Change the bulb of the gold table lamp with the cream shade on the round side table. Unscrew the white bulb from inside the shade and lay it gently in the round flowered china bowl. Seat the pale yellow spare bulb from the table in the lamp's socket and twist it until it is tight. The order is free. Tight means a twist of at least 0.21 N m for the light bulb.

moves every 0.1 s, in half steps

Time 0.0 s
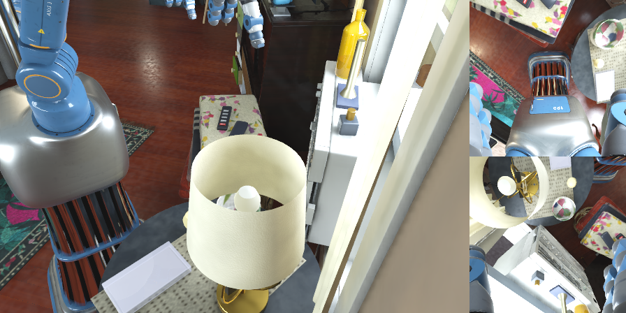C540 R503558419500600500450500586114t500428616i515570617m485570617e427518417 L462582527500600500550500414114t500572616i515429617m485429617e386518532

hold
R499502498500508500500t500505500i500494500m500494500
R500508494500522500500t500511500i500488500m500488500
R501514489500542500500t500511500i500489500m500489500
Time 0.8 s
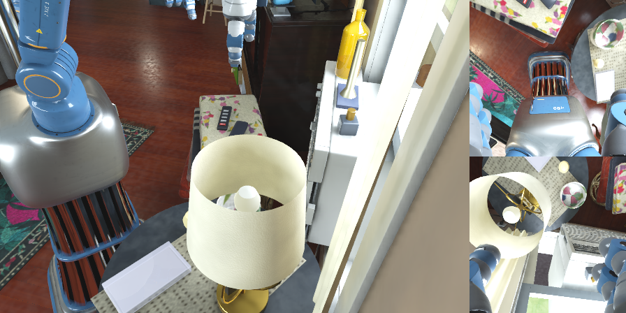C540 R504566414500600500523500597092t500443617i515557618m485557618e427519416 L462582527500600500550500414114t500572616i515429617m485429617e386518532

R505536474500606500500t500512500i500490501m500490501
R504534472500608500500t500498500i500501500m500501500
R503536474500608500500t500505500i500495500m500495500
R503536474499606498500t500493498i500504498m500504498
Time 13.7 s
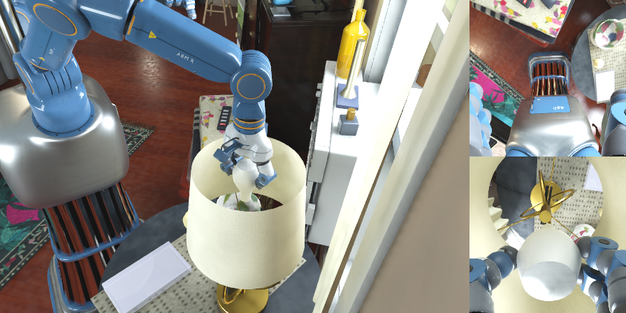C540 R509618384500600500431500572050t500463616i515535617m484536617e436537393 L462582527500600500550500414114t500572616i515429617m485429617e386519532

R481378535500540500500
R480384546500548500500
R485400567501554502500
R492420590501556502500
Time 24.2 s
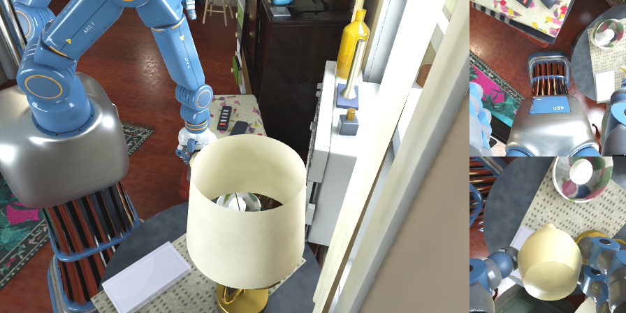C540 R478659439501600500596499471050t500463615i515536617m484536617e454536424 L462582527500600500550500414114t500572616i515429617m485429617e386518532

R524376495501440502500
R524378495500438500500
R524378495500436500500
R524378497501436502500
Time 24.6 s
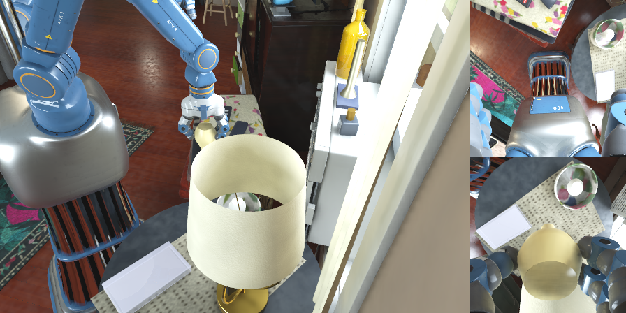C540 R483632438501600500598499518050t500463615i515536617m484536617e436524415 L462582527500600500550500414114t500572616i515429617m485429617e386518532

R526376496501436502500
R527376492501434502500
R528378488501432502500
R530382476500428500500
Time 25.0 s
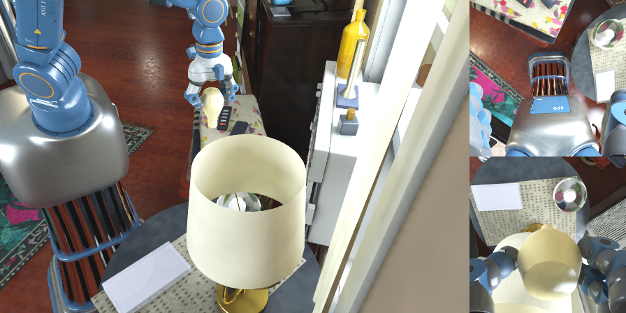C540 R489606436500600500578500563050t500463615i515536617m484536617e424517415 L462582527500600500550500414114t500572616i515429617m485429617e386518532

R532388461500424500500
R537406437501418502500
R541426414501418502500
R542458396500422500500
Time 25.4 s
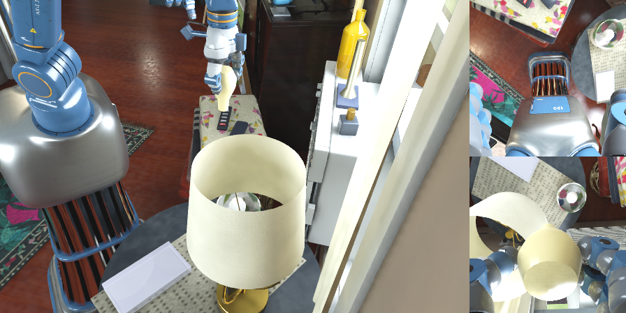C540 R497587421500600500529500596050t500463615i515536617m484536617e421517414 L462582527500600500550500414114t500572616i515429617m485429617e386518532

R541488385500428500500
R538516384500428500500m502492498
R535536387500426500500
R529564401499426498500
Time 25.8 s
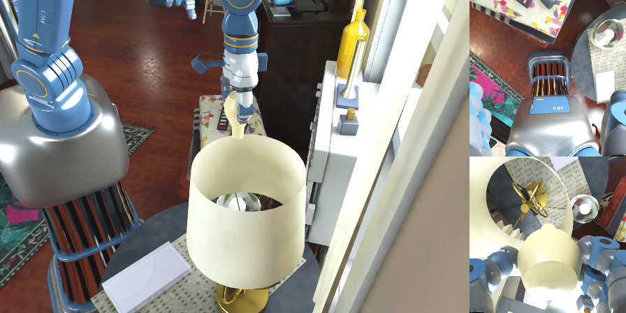C540 R505592397500600501474499597050t500463615i516536617m484536617e429522409 L462582527500600500550500414114t500572616i515429617m485429617e386518532

R524588420499428498500
R518604440498434499500
R514610456498440499500e535546462
R510602470499454498500
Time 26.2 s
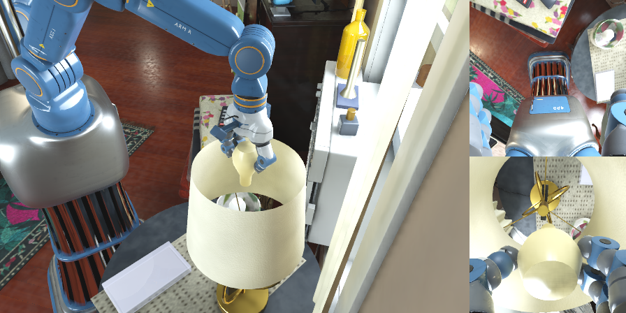C540 R509614384500600500433500574050t500463615i516536617m485536617e438531401 L462582527500600500550500414114t500572616i515429617m485429617e386518532

R506588479500468500500
R503564489500480500500
R501542496
R500518500499498498500
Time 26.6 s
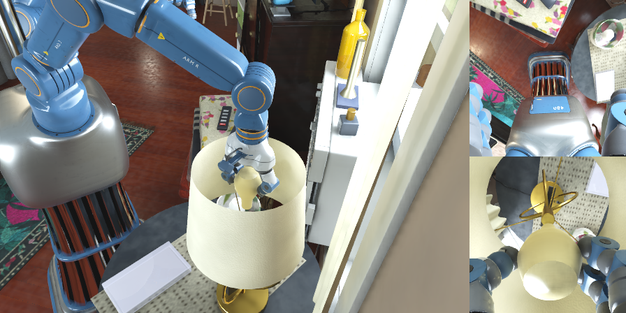C540 R510627382500600500424499565050t500463615i516536617m485536617e442538397 L462582527500600500550500414114t500572616i515429617m485429617e386518532

R500504500
hold
hold
R500510500
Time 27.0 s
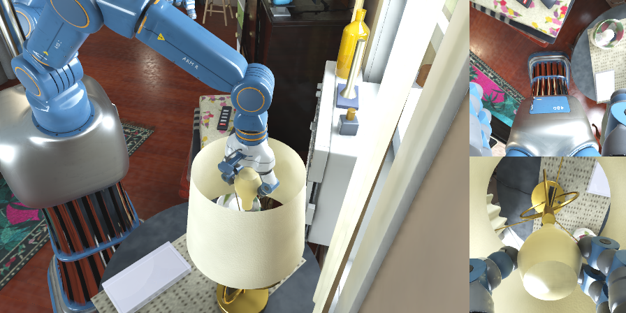C540 R510627382500600500424500565050t500463615i516536617m485536617e442538397 L462582527500600500550500414114t500572616i515429617m485429617e386518532

R500524500
R498536501501500502500
R500542500
R500540500
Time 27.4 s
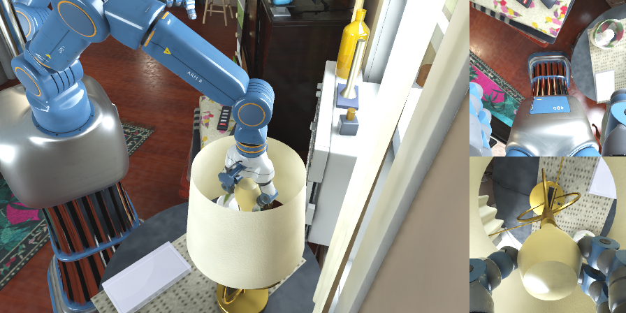C540 R510635382499600501424499565050t500463615i516536617m485536617e445541396 L462582527500600500550500414114t500572616i515429617m485429617e386518532

R500532500
R498520499
R498512499
R500506500
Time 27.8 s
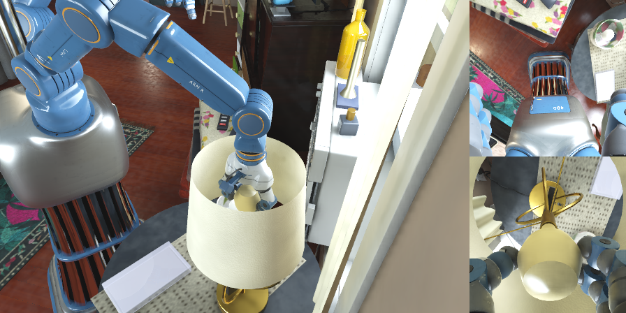C540 R510639382499600500424499565050t500463615i516536617m485536617e446544395 L462582527500600500550500414114t500572616i515429617m485429617e386518532

hold
hold
R499502498500516500500
R498500499499538498500
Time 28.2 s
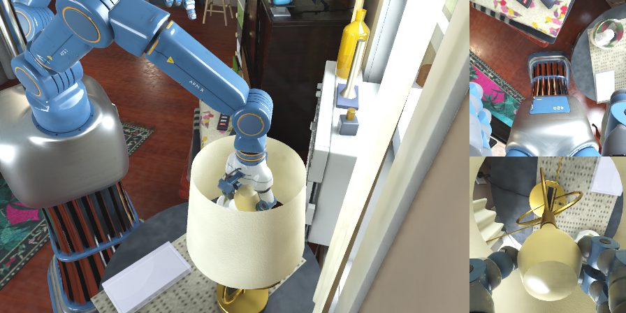C540 R510639382500600500430500571050t500463615i516536617m485536617e446544396 L462582527500600500550500414114t500572616i515429617m485429617e386518532

R498502499499562498500
R498502499500582500500
R498502499500598500500
R498502499500608500500
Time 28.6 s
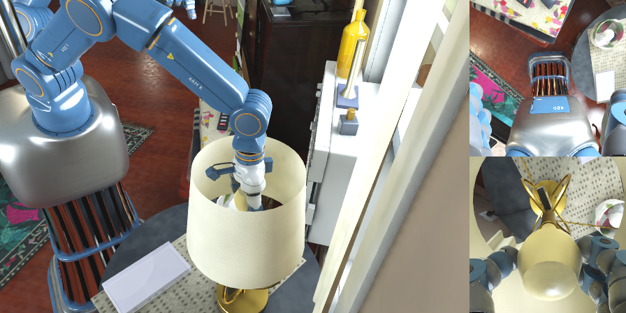C540 R510639382501600500487500599050t500463615i516536617m485536617e447542398 L462582527500600500550500414114t500572616i515429617m485429617e386518532

R498502499500612500500
R498502499500612500500
R496502499500610500500m500492499
R496502501500610500500
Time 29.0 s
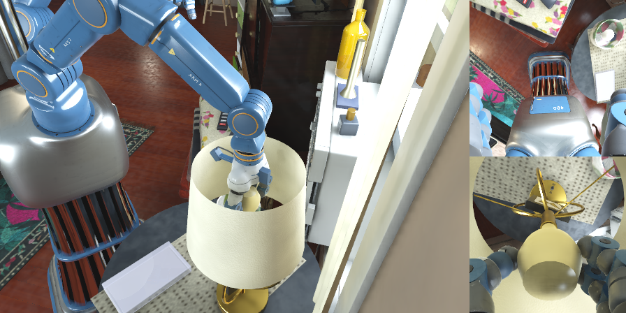C540 R509639382501600500565500576050t500463615i516536617m485536617e449541402 L462582527500600500550500414114t500572616i515429617m485429617e386518532

R496502501501612502500
R496502501501612502500
R496502501500612500500
R499502502500612500500
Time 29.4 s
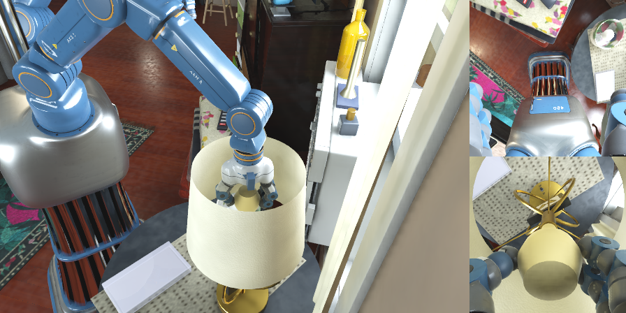C540 R509640382500600500600500502050t500463615i516536617m484536617e451540407 L462582527500600500550500414114t500572616i515429617m485429617e386518532

R499502502500612500500
R499502502500610500500
R499502502500610500500
R499502502500612500500
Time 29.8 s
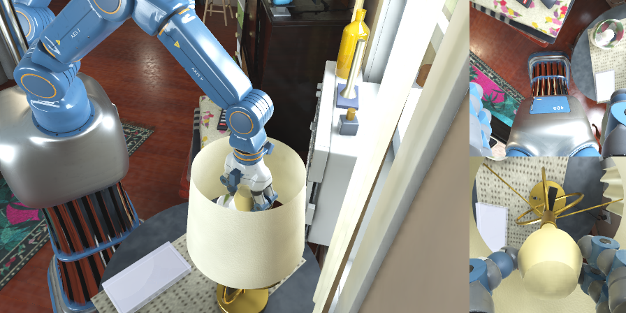C540 R509640383500600499568499427050t500463615i516536617m485536617e453540412 L462582527500600500550500414114t500572616i515429617m485429617e386518532

R501502502500612500500
R501502502502612499500
R501502502502612499500
R501502502500610500500
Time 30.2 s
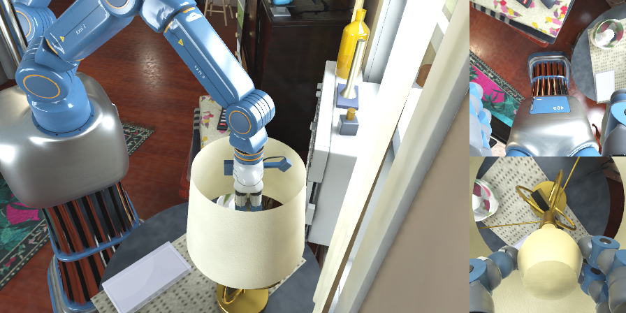C540 R510640383500600500490500400050t500463615i516536617m485536617e456541417 L462582527500600500550500414114t500572616i515429617m485429617e386518532

R502502501500610500500
R502502499502612499500
R502502499502612499500
R502502499500610500500
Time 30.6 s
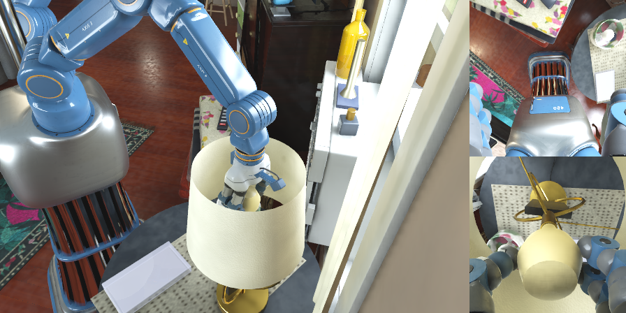C540 R510640383500600500420500441050t500463616i516536617m485536617e459543423 L462582527500600500550500414114t500572616i515429617m485429617e386518532

R502502499500600500500
R502502499500588500500
R500502500500566500500
R500502500500544500500
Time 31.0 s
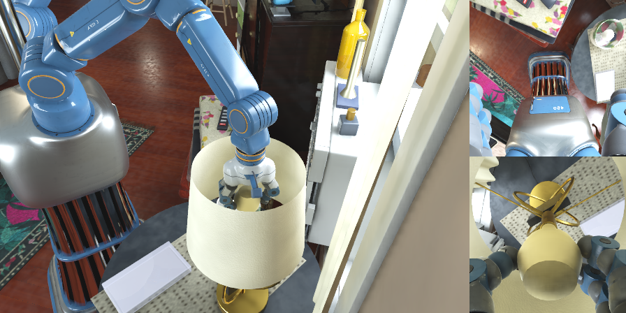C540 R510640383500600500400500495050t500463616i516536617m485536617e462545428 L462582527500600500550500414114t500572616i515429617m485429617e386518532

R500502500500522500500
hold
hold
R500502500502500499500t500507499i498494499m500494499
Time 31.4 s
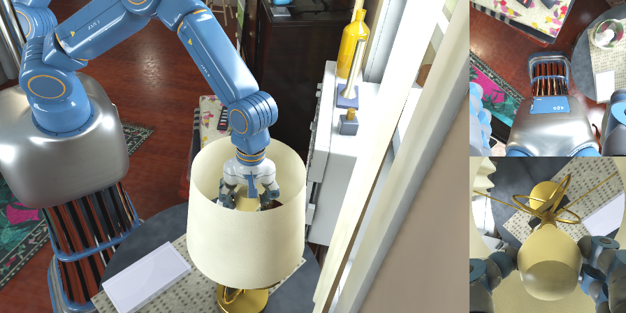C540 R510640383500600500400500502050t500463616i516536617m485536617e462546428 L462582527500600500550500414114t500572616i515429617m485429617e386518532

Rt500502500i499498500m500498500
R500500500500500500500t500499500i500501500m500501500
R500502500500498500500t500499500i500501500m500501500
R500502500500484500500t500498500i500502500m500502500
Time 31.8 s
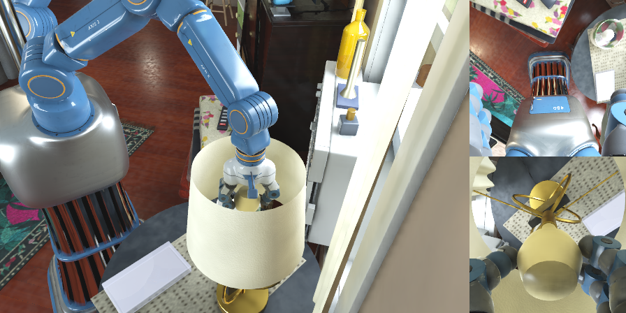C540 R510640383500600500400500500053t500461616i516538617m484537617e462546428 L462582527500600500550500414114t500572616i515429617m485429617e386518532

R500500500500464500500t500498500i500502500m500502500
R498498499500438500500t500496500i500504500m500504500
R498498501500416500500i500503500
R498498501500408500500
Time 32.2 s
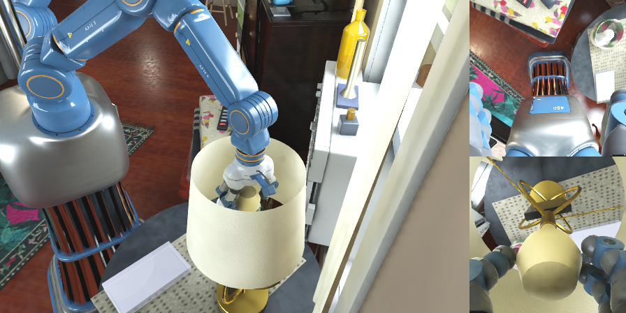C540 R510640383499600500413500451059t500458616i516540617m484540617e461544425 L462582527500600500550500414114t500572616i515429617m485429617e386518532

R498498501500412500500i499501500
R499496498499432498500
R500498500500456500500
R498498501500478500500
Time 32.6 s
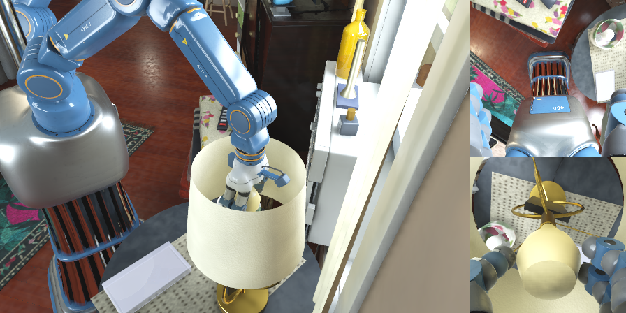C540 R510640383500600500442499418061t500458616i516541617m484541617e459542421 L462582527500600500550500414114t500572616i515429617m485429617e386518532

hold
R500500500
hold
Rt500503500i500497500m500497500
Rt500505500i500495500m500495500
R499500498500502500500
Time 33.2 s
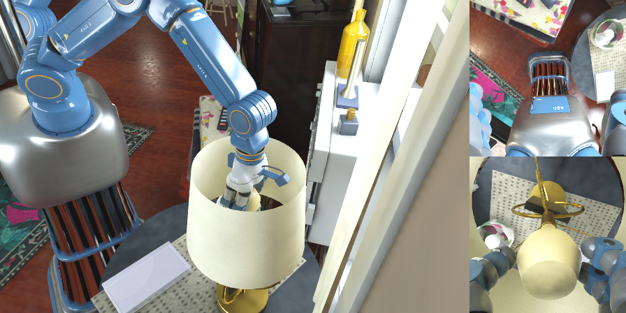C540 R510640383500600500443500418057t500459616i515539617m484539617e458542421 L462582527500600500550500414114t500572616i515429617m485429617e386518532

Rt500505500i500495500m500495500
R498498499500502500500t500501500i500495500m500495500
Ri499500500m500499500
R500500500500504500500t500506499i500496499m500496499
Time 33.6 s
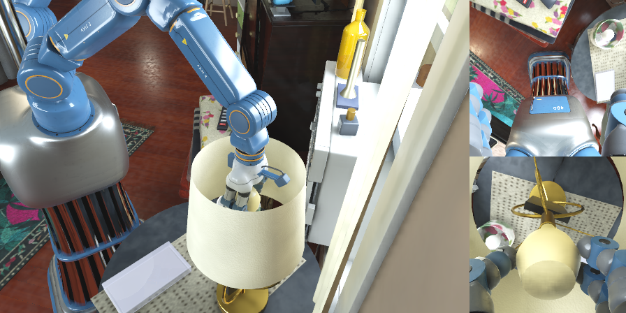C540 R510640382500600500442500418053t500461616i516536618m484536618e458542421 L462582527500600500550500414114t500572616i515429617m485429617e386518532

R500504500500516500500t500513497i499492498m500492498
R500506500500530500500t500517494i500488496m500488496
R498506501500548500500t500516495
R498504501500558500500t500516495i499487497m500487496
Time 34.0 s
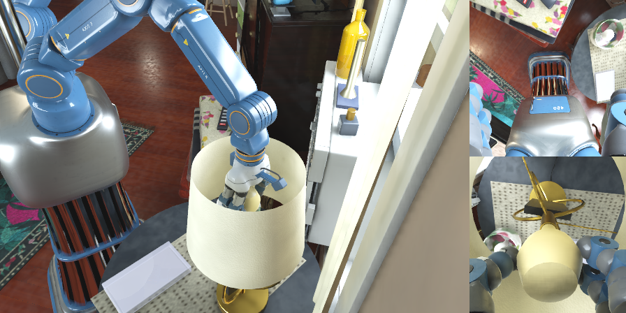C540 R510640383500600500426500433049t500464615i516535617m484535617e459543423 L462582528500600500550500414114t500572616i515429617m485429617e386518532

R498504501500552500500
R498504501500542500500t500515495
R498504501502538499500
R498504501502534499500
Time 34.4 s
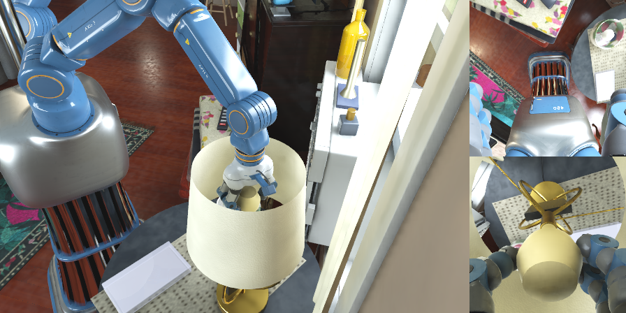C540 R510641383500600500408500461049t500464615i518535617m486535617e461544425 L462582528500600500550500414114t500572616i515429617m485429617e386518532

R498504501500534500500
R498504501500534500500i495488497
R498504501500532500500
R498504501500528500500
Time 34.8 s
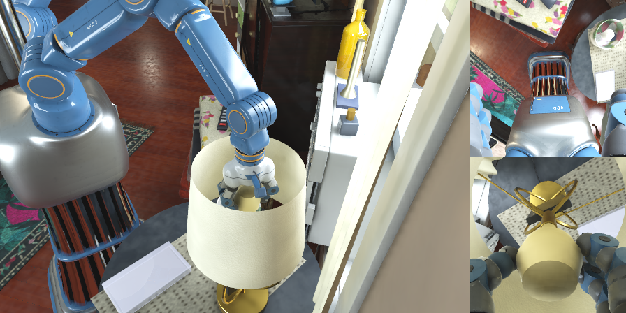C540 R510641383500600499401500483049t500464615i519534617m486535617e461545427 L462582527500600500550500414114t500572616i515429617m485429617e386518532

R498504501502518499500
Ri491488497
R498502499
hold
Rt500511497i494490498m501491498
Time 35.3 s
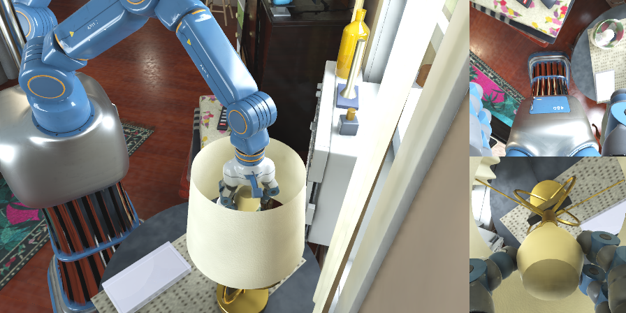C540 R510641383500600500401500489047t500464615i521534617m484534617e462545427 L462582527500600500550500414114t500572616i515429617m485429617e386518532

R498500499t500504499i498497499m500497499
R498498499501502502500t500499500i500501500m500501500
Rt500499500m500501500
R498496499t500498500i499502500m500502500
R498482499t500498500i499502500m500502500
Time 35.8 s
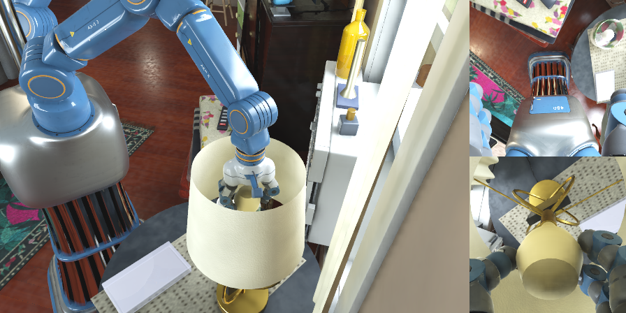C540 R510640383499600500401500490051t500462615i522536617m484535617e462545428 L462582527500600500550500414114t500572616i515429617m485429617e386518532

R499466498500502500500t500495500i498506500m500507500
R499444498t500488500i496511500m500512500
R498426499t500485500i496515500m501516500
R498408499t500488500i496513500
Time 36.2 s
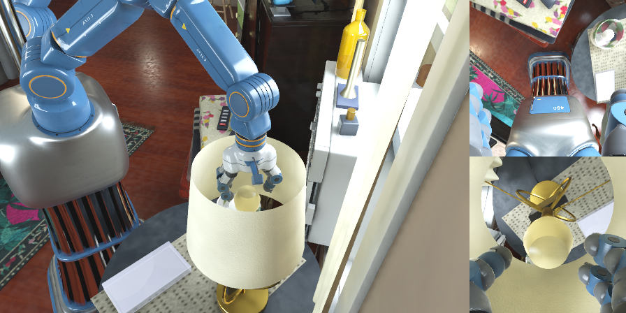C540 R510629383500600500400500491070t500452616i518545617m484545617e458540428 L462582527500600500550500414114t500572616i515429617m485429617e386518532

R494396500500500500500i497508500
R483392505m500504500
R466396512
R443410526
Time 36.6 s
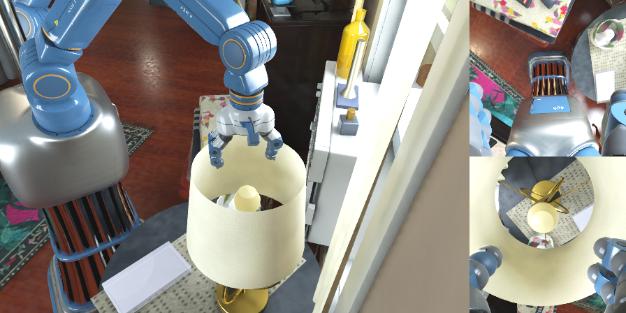C540 R506606384500600500400500491084t500445615i515552617m485553617e447529429 L462582527500600500550500414114t500572616i515429617m485429617e386518532

R429430534
R436460530e414448484
R454482522e434468476
R467492516
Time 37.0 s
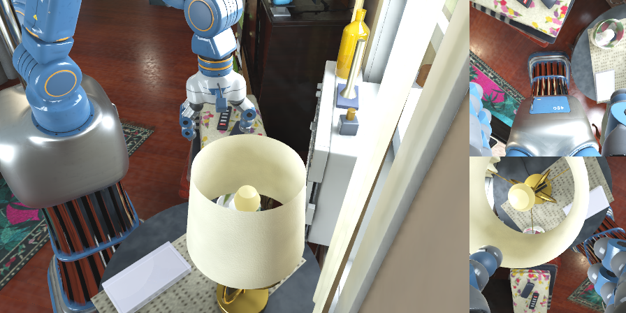C540 R493596390500600500400500491085t500445615i515552617m485553617e429517426 L462582527500600500550500414114t500572616i515429617m485429617e386518532

R469494516
R466492519e452484481
R462492520e461484503
R454492522e476484551
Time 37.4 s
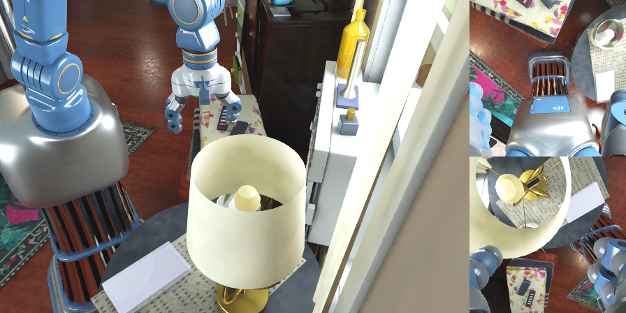C540 R486594393500600500400500491085t500445615i515552617m485553617e419514423 L462582527500600500550500414114t500572616i515429617m485429617e386518532

R449490526
R457486523
R465490517
R479496506
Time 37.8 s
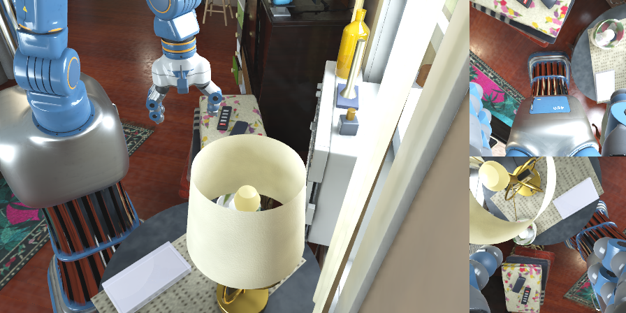C540 R476592398500600500400500491085t500445615i515552617m485553617e415511437 L462582528500600500550500414114t500572616i515429617m485429617e386518532

hold
hold
hold
hold
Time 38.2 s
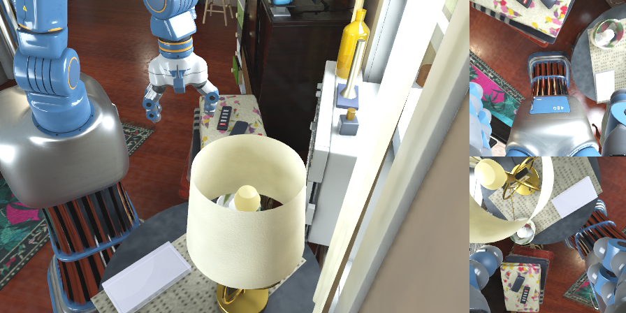C540 R476592399500600500400500491085t500445615i515552617m485553617e415511438 L462582527500600500550500414114t500572616i515429617m485429617e386518532

hold
hold
hold
hold
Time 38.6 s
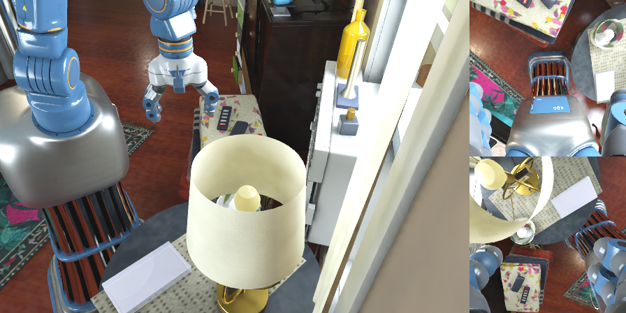C540 R476592398500600500400500491085t500445615i515552617m485553617e415511438 L462582527500600500550500414114t500572616i515429617m485429617e386518532

hold
hold
hold
hold
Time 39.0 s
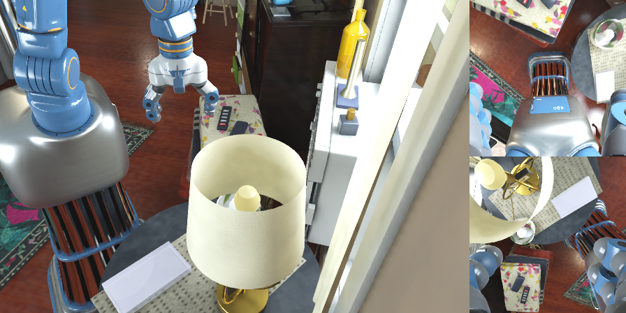C540 R476592398500600500400500491085t500445615i515552617m485553617e415511438 L462582527500600500550500414114t500572616i515429617m485429617e386518532

done
